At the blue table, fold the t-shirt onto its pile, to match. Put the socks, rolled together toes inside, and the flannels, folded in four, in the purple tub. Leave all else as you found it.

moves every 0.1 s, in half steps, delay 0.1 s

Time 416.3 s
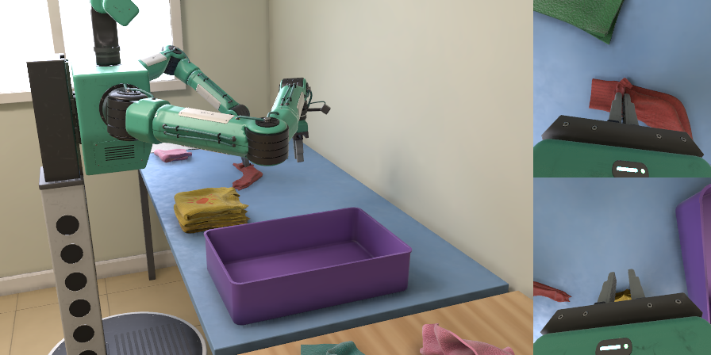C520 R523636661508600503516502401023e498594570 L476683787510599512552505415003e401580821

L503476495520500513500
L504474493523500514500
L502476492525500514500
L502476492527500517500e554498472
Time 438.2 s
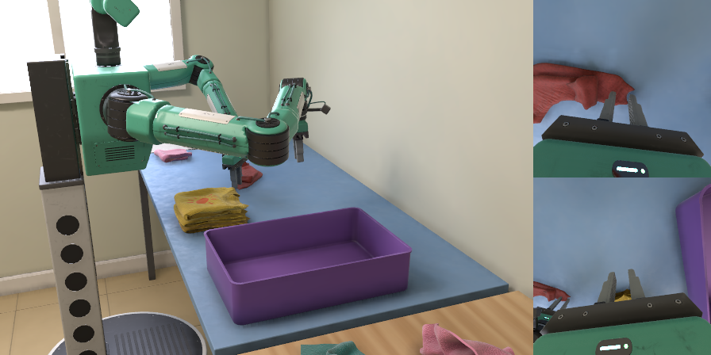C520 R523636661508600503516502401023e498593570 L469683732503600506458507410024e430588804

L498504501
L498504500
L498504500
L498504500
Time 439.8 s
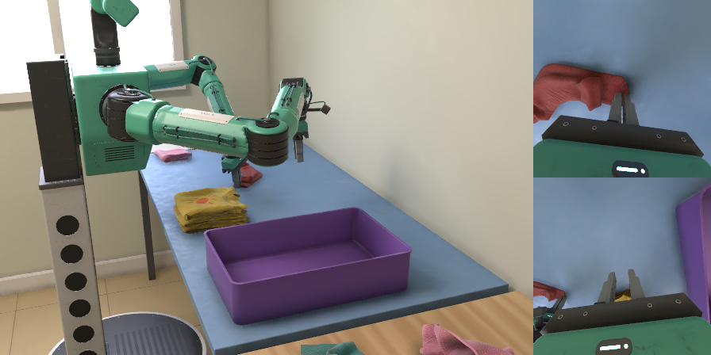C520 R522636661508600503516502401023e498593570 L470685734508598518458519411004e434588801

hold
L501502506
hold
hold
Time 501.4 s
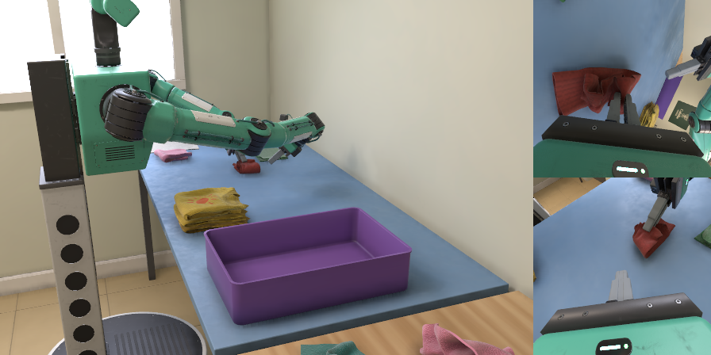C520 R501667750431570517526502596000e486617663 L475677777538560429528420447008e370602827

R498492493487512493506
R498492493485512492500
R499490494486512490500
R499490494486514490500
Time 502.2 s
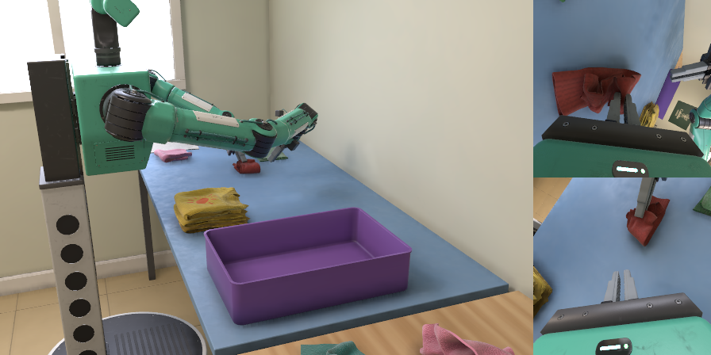C520 R501664748445582513547518587009e490615657 L475677777538560429528420447008e370602827

R499492494480518487505
R499492494480518487500
R499492494479518487500
R498492493479518487500
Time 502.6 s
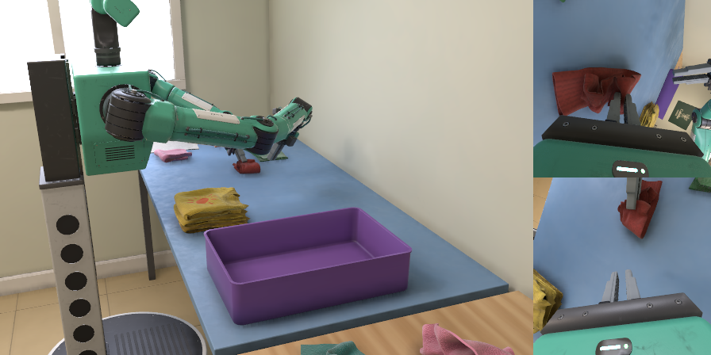C520 R501663747454588507560525576014e491612658 L475677777538560429528420447008e370602827

R497492495479520487505e498476516
R498494493477520486500
R499492496477520486503
R497492495477520486500
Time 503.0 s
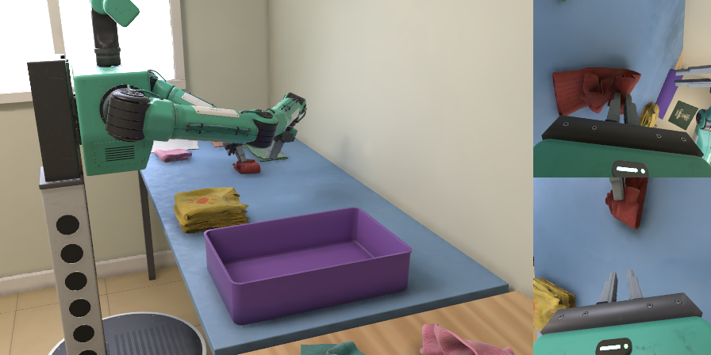C520 R501662747464593497573530561022e491608661 L475677777538560429528420447008e370603827

R497494495477522484503
R497494495477522484500
R497494495475522486503
R497494495475522486500
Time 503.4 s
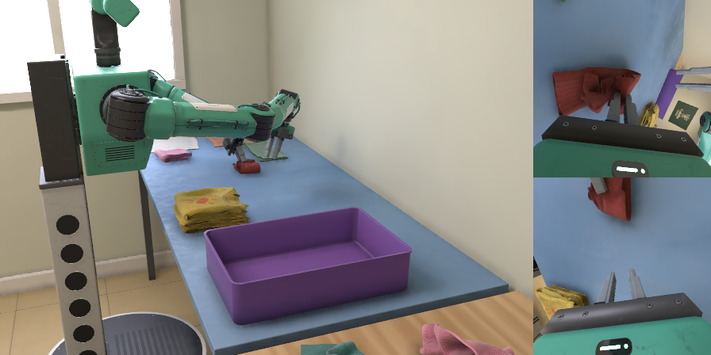C520 R501661746473595486585531543028e488604666 L475677777538560429528420447008e370602827

R497496497475522484503
R497496497475522484500
R497496495475522484503
R497498495477524486500
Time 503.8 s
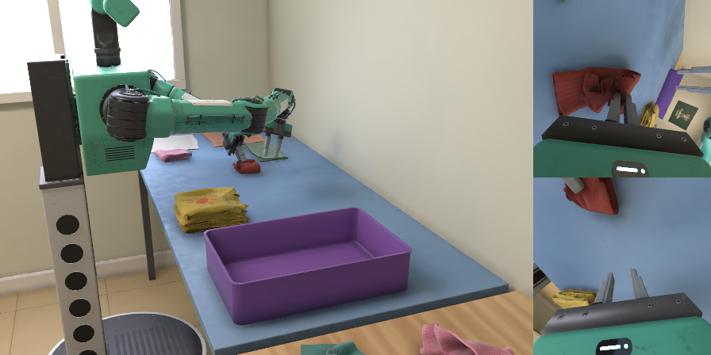C520 R501660746480594471594526521034e482602675 L475677777538560429528420447008e370602827

R495498497479524487505
R494498499489528493500
R494498499504534499504
R494500501510536502500e517504479
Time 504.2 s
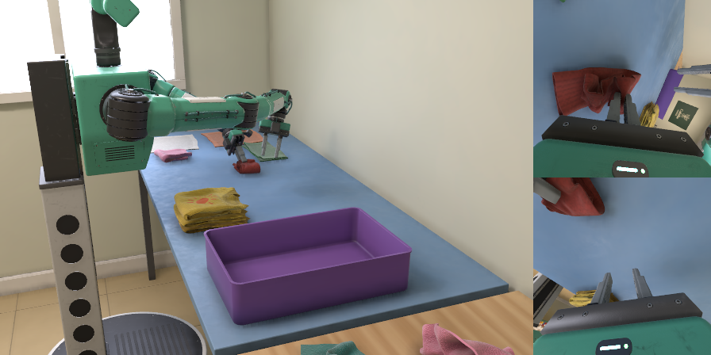C520 R500660747480591465598521499043e479602678 L475677777538560429528420447008e370602827

R493500504510534502504
R489500510510534502500
R487502513510534502504
R486502515510534502500
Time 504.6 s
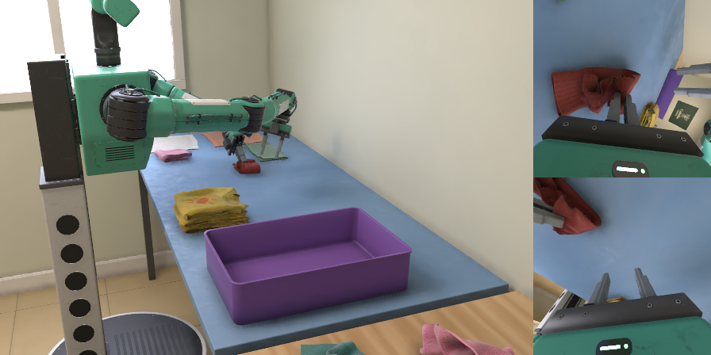C520 R499661749471593478594524475051e483604673 L475677777538560429528420447008e370602827

R486502515510534502504
R486502515510532502500
R486504515510532502504
R486506517510530502500
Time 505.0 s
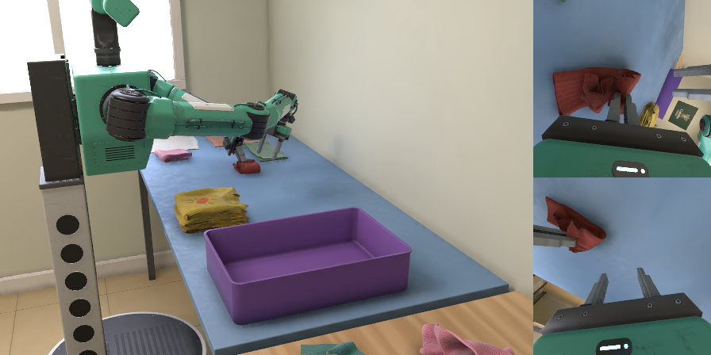C520 R496662753466594493584528454059e486608668 L475677777538560429528420447008e370602827

R486504517508530502504
R486504517508528502500e505510489
R486504517508528502500
R488504516506526501500
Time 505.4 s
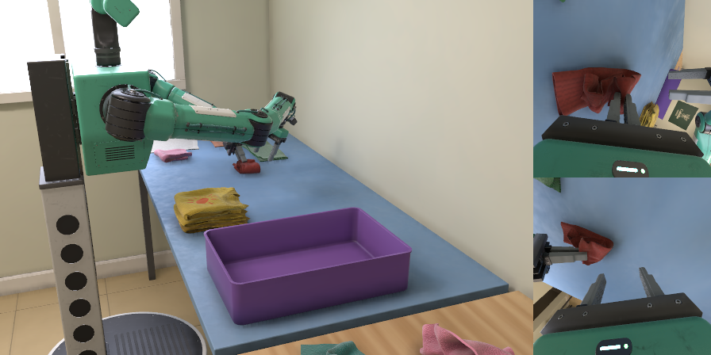C520 R493663757464593506572532438063e488611664 L475677777538560429528420447008e370602827

R488506516504526501500
R488510518502526499500
R485514519503524497500
R485514519503522497500
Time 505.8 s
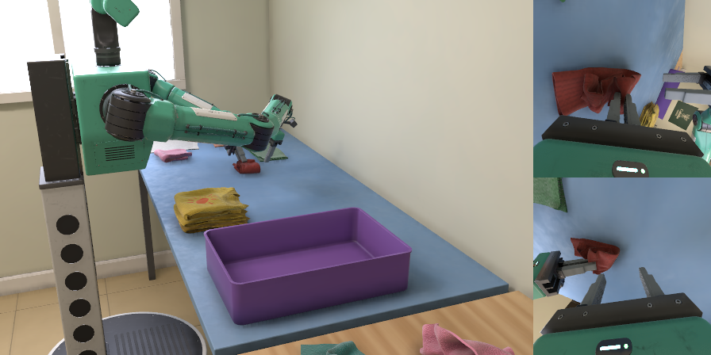C520 R491666762467593516558533426063e488614662 L475677777538560429528420447008e370602827

R488514518500522498500
R488514518500520498500
R488516518500518498500
R486514517500518498500
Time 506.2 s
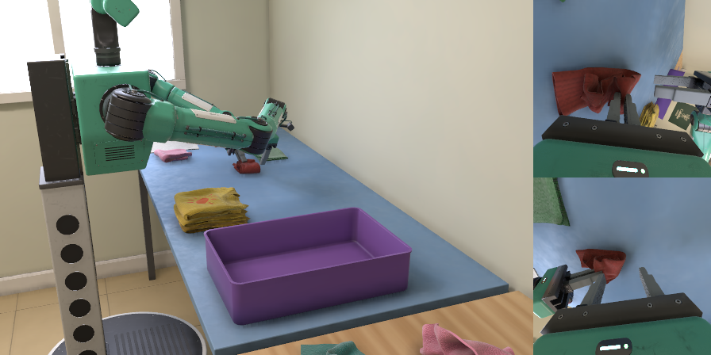C520 R488669766471593521546533418063e486616664 L475677777538560429528420447008e370602827

R488512514500516498500
R492506508
hold
hold
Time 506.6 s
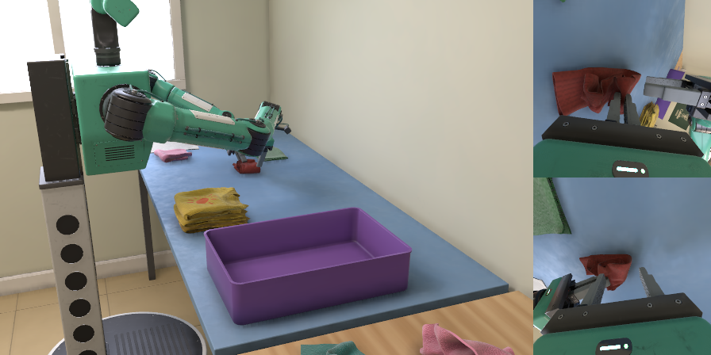C520 R486672769474594524539533414063e485617665 L475677777538560429528420447008e370602827

hold
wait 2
R500498498500502500500
hold
hold
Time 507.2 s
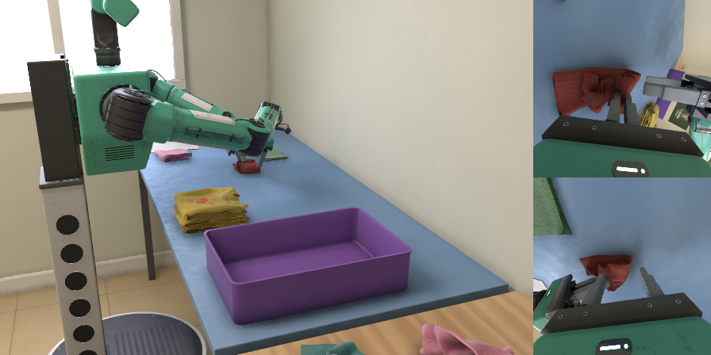C520 R487672769474594524538533414063e485617665 L475677777538560429528420447008e370602827

hold
R499500498
R498502500499500498500
R495506503
R495508503498500500500
R496508501498500500500
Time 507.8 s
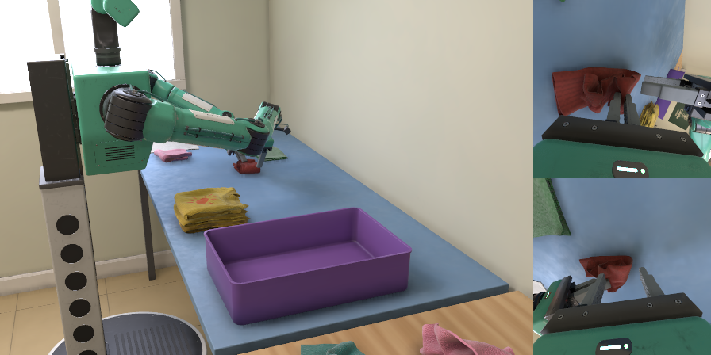C520 R486673770475594523539531413063e484618666 L475677777538560429528420447008e370602827

R495506503499498498500
R495506503499498498500
R496508501498500500500
R496508499496500499500
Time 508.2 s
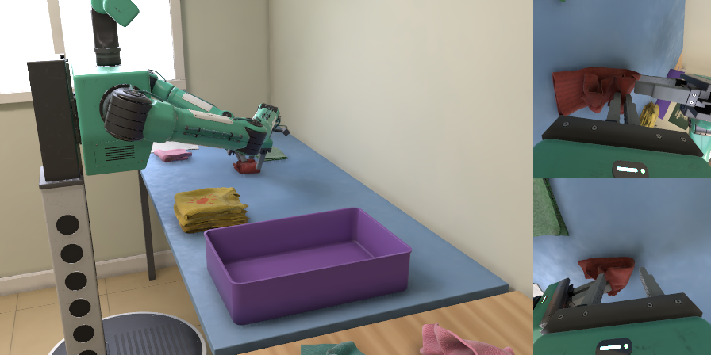C520 R486675771476595521540530413063e482618668 L475677777538560429528420447008e370602827

R496508501
R498508501499500498500
R498508500
R496508499498500500500
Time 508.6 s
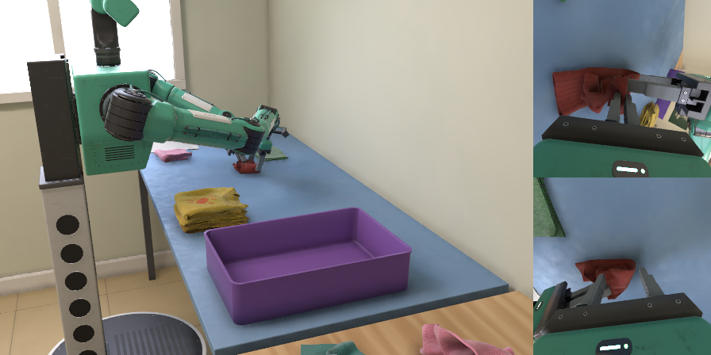C520 R485678772476595519540527413063e480618670 L475677777538560429528420447008e370602827

R496508499498500500500
R496510499
R499496498 L499496498
hold
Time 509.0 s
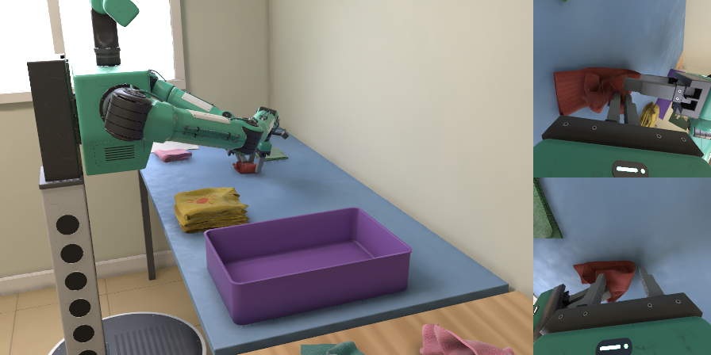C520 R485679772476595518540527412063e480618671 L475677777537560430529420447008e370602827

hold
hold
hold
hold
R499498498498500500500 L501496496500500500512
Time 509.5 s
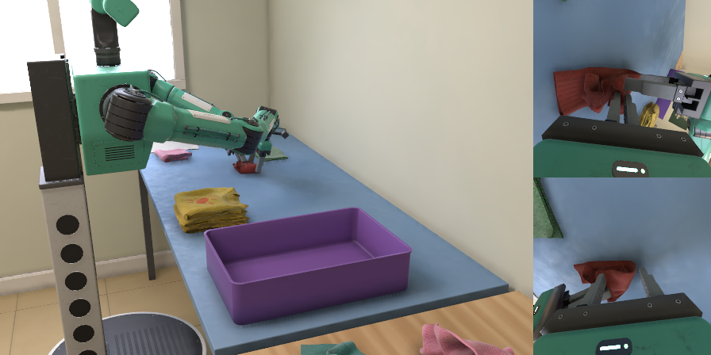C520 R485679772477595518540527412063e480618671 L475677777538560429528420447008e370602827

R497498497496500499500
R497502497
R499506498 L499496498
R499506498 L496494499
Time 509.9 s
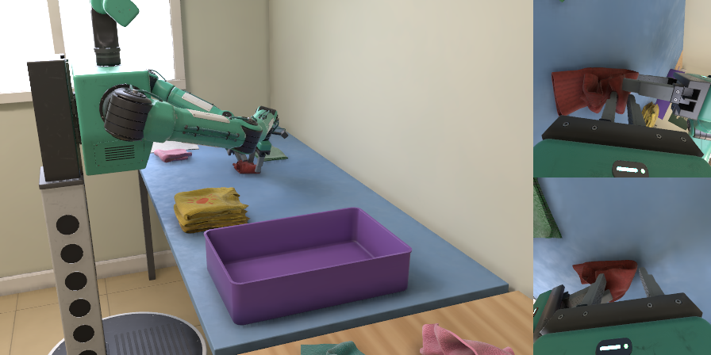C520 R485679772477596517540525412063e479618672 L475676777538560429528420447020e371602827

R497506497 L495490505
R497506497 L494488509
R497508497 L491486512
R497508497 L488482516
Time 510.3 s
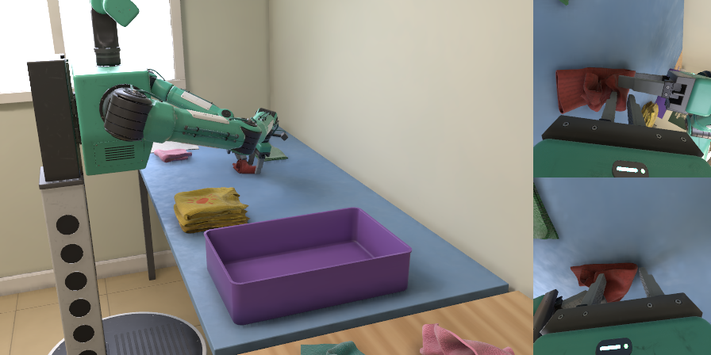C520 R485681772477596517540525412063e478619673 L474674779538560429528420447020e369601827

R496506499 L487478520
L486474523
L483470527
L481466528
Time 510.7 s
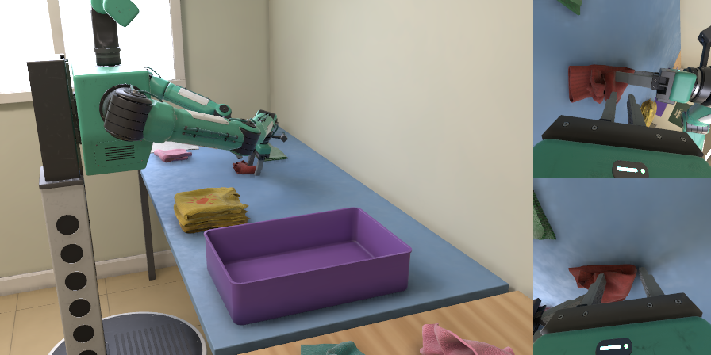C520 R484682773477596517540525412063e478620673 L471669784538560429528420447020e364599828

L483464529
L483464527
L484466523
L491478512
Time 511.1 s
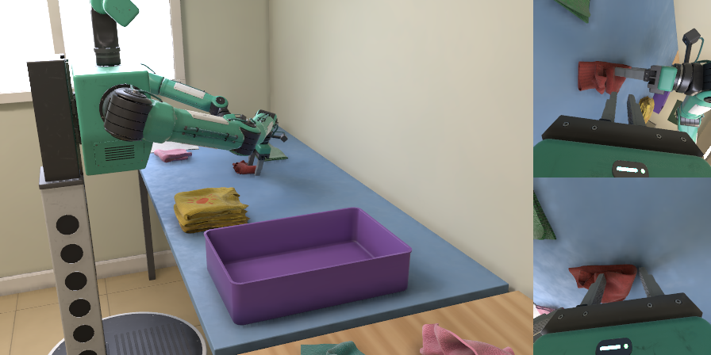C520 R484682773477596517540525412063e478620673 L467662791538560429528420447020e358596828

L498490501
hold
L499498498
R499498496
R499496496502502499500
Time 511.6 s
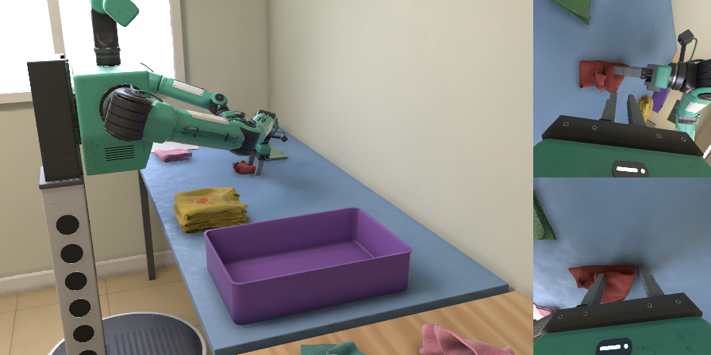C520 R484682773477596517540525412063e478620673 L467661791538560429528420447020e358596828

R499494496506502501500
R499494494508500502500
R501494494510500502500
R499492496510500502500
